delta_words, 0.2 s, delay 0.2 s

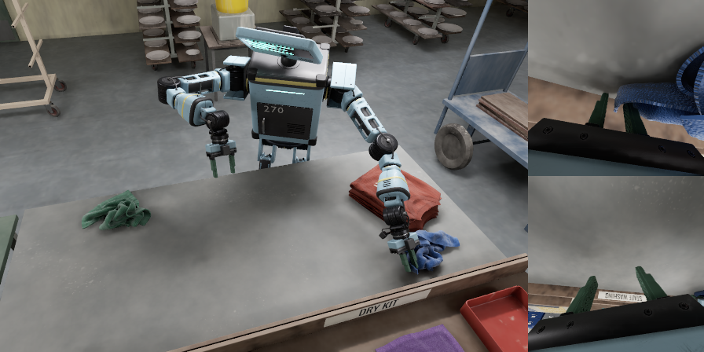R -135 943 1090, 11 90 -42, 82 15 55, 68. L 599 1169 816, 32 70 -63, 89 0 46, 27. Base. Camera 2004, 2 66 75, 100 -3 0

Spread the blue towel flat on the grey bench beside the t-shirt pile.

R right 0 L up 1 tipaway 0 close 14 B500500500
